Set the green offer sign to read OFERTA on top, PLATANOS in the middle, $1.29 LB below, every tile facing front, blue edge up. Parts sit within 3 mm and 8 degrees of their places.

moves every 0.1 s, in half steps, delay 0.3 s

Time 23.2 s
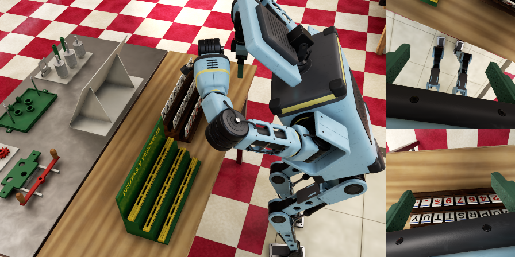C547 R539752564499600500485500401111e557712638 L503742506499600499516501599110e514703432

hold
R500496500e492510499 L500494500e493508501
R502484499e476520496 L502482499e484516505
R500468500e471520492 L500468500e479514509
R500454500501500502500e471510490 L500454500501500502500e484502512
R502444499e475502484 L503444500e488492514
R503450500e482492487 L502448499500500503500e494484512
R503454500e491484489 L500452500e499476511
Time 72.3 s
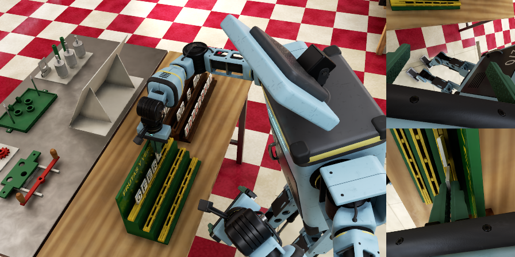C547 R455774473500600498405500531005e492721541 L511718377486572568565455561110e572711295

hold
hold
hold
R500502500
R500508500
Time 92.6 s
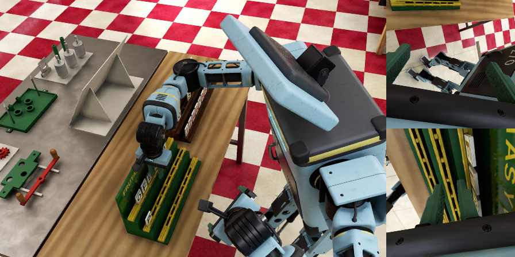C547 R457775450498600499405499531021e484724519 L511718377486572568565455561110e572711295

R532496633e570482610
R531496632e579484603
R529496630e586484595
R526498633502500499507
R522496633
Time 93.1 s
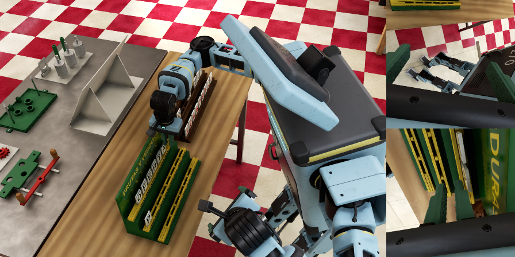C547 R465774485499600499405499531014e499721552 L511718377486572568565455561110e572711295

R517494634
R513496632499498498500
R512496634
R507496635
R507496635
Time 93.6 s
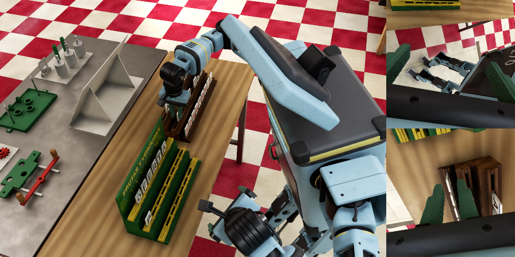C547 R471773520499600499405499531021e524717574 L511718377486572568565455561110e573711295

R507496635
R507496635
R506496633
R506496633
R508500632
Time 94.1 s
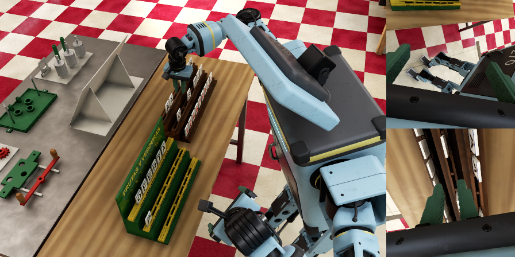C547 R473773556499600498405500530021e544712583 L511718377486572568565455561110e573711295

R508504626
R508514609
R506524585
R503528552
R500528523
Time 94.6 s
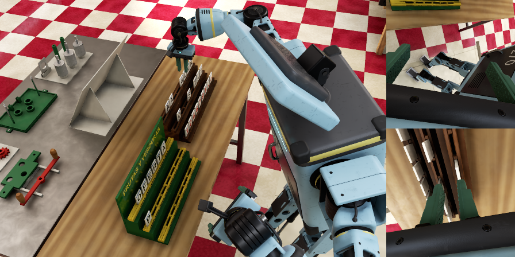C547 R474773591499600498405499530021e551709584 L511718377486572568565455561110e573711295

R499518508
hold
hold
hold
hold
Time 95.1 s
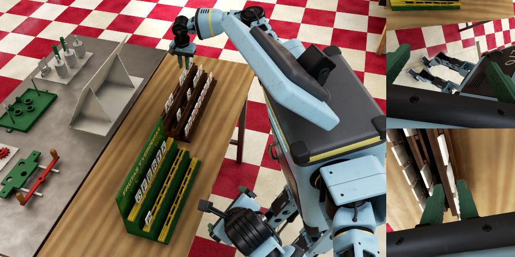C547 R474779601499600498405499530021e549710584 L511718377486572568565455561110e573711295

hold
R500500497
hold
hold
hold
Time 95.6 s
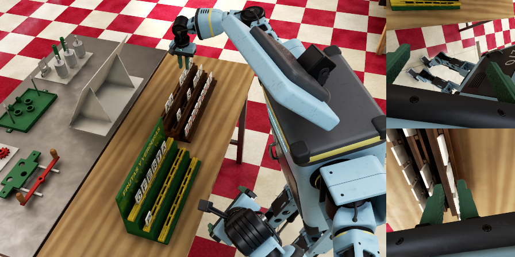C547 R474779601499600499405499530021e549710584 L511718377486572568565455561110e572711295

hold
hold
hold
hold
hold
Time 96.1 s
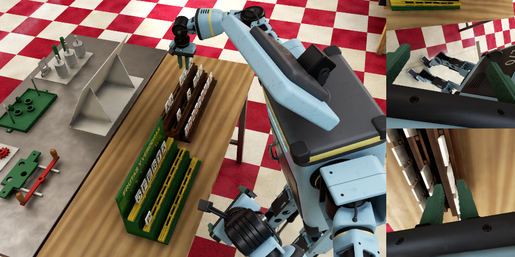C547 R474779600499600499405499530021e549710584 L511718377486572568565455561110e572711295

hold
hold
hold
R498512501
R498524501502500499500
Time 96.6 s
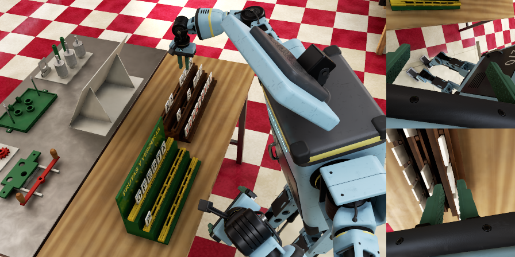C547 R474779601499600499405499530021e549710584 L511718377486572568565455561110e572711295

R498530501
R498530501
R501522502
R500512500500500500480
hold
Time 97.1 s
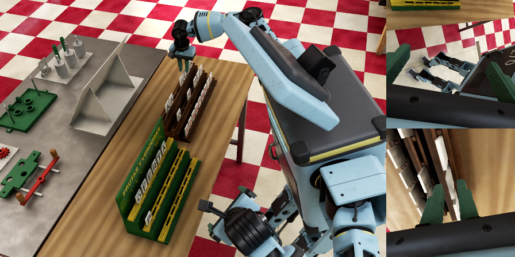C547 R474784601499600499405500530021e548711583 L511718377486572568565455561110e572711295

hold
hold
R500496500
R500478500
R500452500
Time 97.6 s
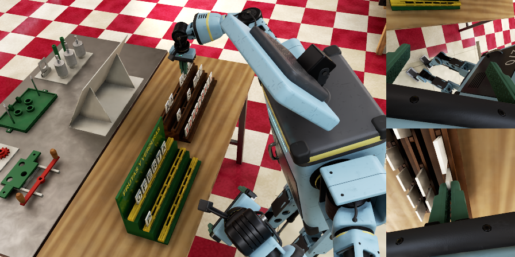C547 R474786601499600499405500530005e547712583 L511718377486572568565455561110e572711295

R500420500
R499396493
R499396463
R495416430
R493456395
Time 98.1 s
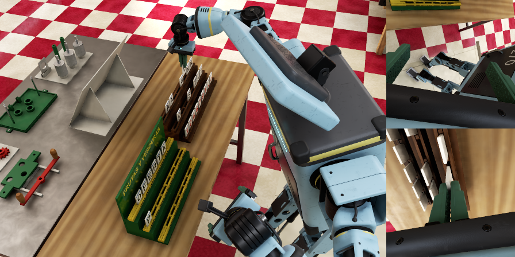C547 R474776601499600499405499530005e549710584 L511718377486572568565455561110e572711295

R492494374
R493516365497500500500
R491520364
R493520365
R494522364
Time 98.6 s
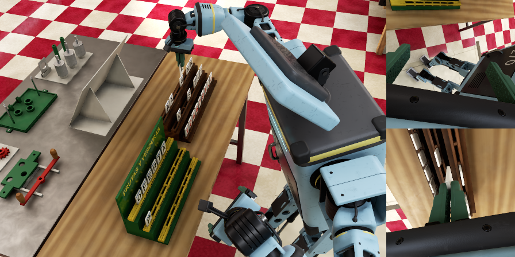C547 R473760577499600500405499530005e551708584 L511718377486572568565455561110e572711295

R493520365
R493520365e430522476
R491520364
R490518365
R490522365
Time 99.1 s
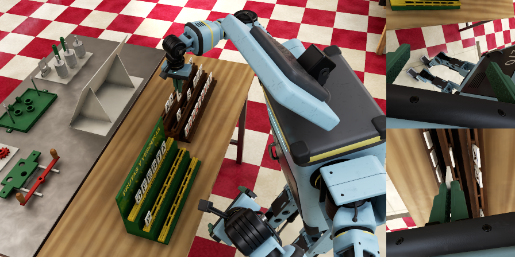C547 R472765541500600499405500530005e540713581 L511718377486572568565455561110e572711295

R487520368500502500500
R482520368e407528428
R477520368e408526417
R474520367e414526408
R472522369e420526400
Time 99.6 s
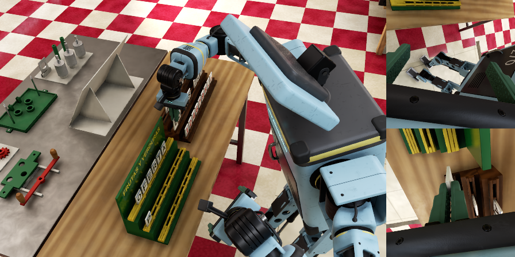C547 R469770505500600499405500531005e517721570 L511718377486572568565455561110e572711295

R471520370e430522392
R471520370e439518388
R471520370
R471520370
R471520370
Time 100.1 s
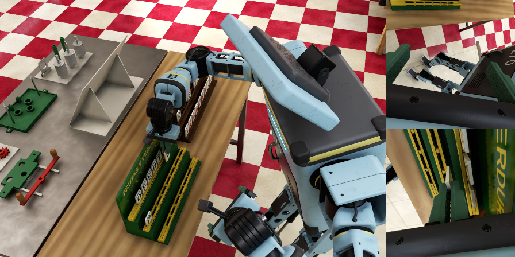C547 R462775470501600499405501531005e495727544 L511718377486572568565455561110e572711295

R471522377
R477524393
R480524414
R485524443
R491522469
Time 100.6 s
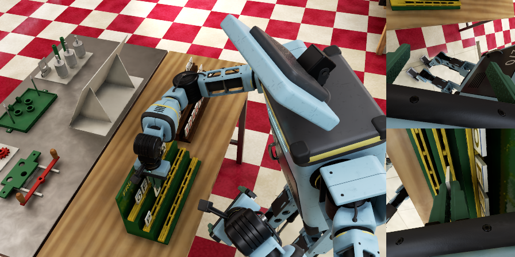C547 R455781436501600499405501531005e485730511 L511718377486572568565455561110e572711295

R494514489
hold
hold
hold
hold
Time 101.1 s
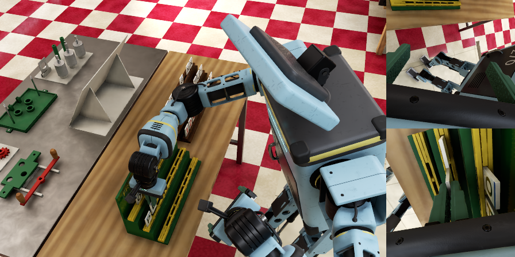C547 R452786424500600499405501531005e485732495 L511718377486572568565455561110e572711295

R501502502
R500506503
R500508503
R500510503
R500512503
R500512500
R500512500
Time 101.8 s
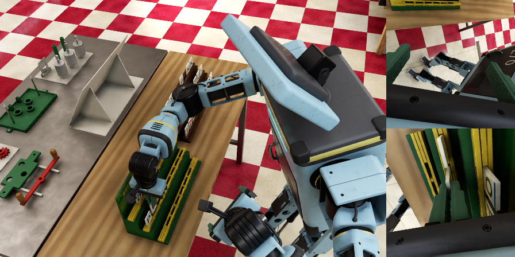C547 R452787425500600499405501531005e485732496 L511718377486572568565455561110e573711295

R502512499
R500514500
R500512500
R500510500
R501508502
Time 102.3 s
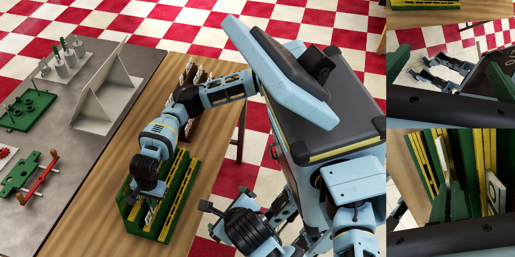C547 R452790425500600498405501531005e485734496 L511718377486572568565455561110e573711295

hold
hold
R500500500
hold
hold
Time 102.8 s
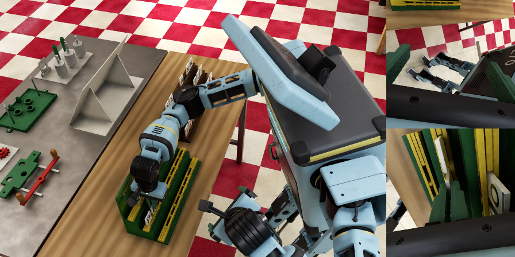C547 R452792425500600499405500531005e485735496 L511718377486572568565455561110e573711295

hold
R500500500500500500510
R500500500500500500509
hold
hold
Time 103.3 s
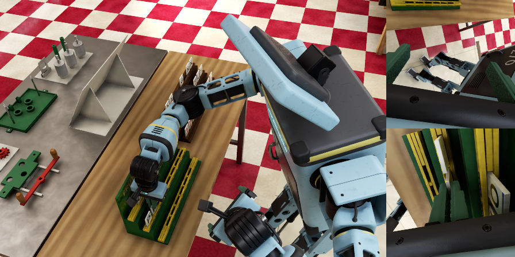C547 R452792425500600499405501531005e485735496 L511718377486572568565455561110e572711295

R500496500
R500478500
R501456507
R506436536
R516432569500500500507
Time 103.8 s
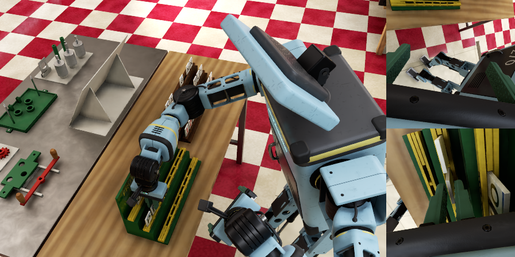C547 R453792425500600499405501531014e485734496 L511718377486572568565455561110e572711295

R523450602
R528478626
R532494636
R533496638500500497493
R532498636
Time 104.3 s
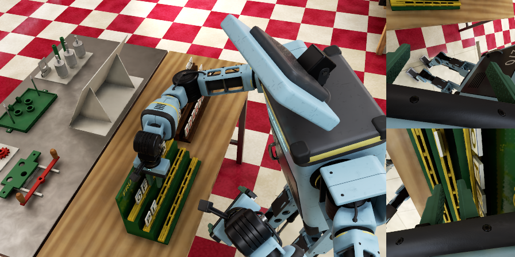C547 R455777438499600498405500531021e484729511 L511718377486572568565455561110e573711295

R532498636
R532498636500498500500
R530498637
R523498638
R513496638502500499507
